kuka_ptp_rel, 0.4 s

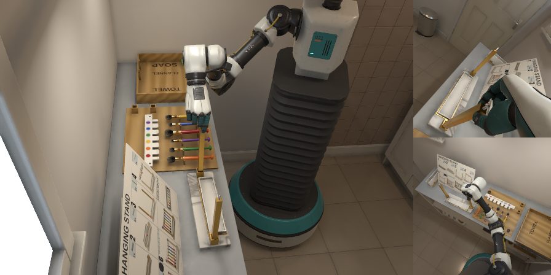R joints 46 33 100 49 -104 -9, 552 -355 257, 2 2 -100, 92 39 2, 3, tips 16 36 124, 16 62 125, 7 45 63, -10 43 56, -22 42 51. Torso joints 345. Base. Camera 1408 -177 1016, -72 -14 -68, -24 97 6

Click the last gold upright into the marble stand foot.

PTP_REL {A1 -0.92, A2 0.00, A3 -0.22, A4 -0.17, A5 1.02, A6 -0.43}
GRIP(0.0)
